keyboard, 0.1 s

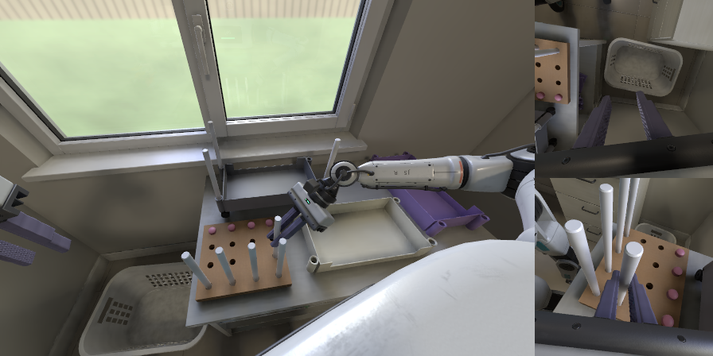R 19 475 244, -64 71 -29, -40 0 92, 15. L -416 327 145, -2 100 9, -90 2 -43, 44. Base. Head -25 44. Camera 1371, 0 69 72, 100 0 0

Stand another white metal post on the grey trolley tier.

R> r16 w1 x15
